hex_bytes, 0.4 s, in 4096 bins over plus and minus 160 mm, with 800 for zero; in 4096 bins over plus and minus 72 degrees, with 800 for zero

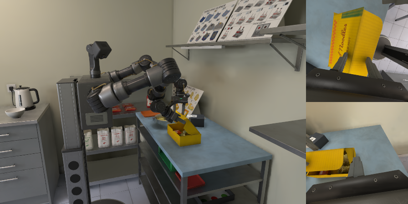R 185 444 1219, 77 57 28, 38 -6 -92, 0. L 176 438 1385, -6 98 -16, -95 -10 -28, 55. Base. Camera 1479, 0 25 97, 100 1 0

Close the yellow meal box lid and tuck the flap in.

84E8DD8BD90B7A6629FFE7FE80B7FC800800800814800800800
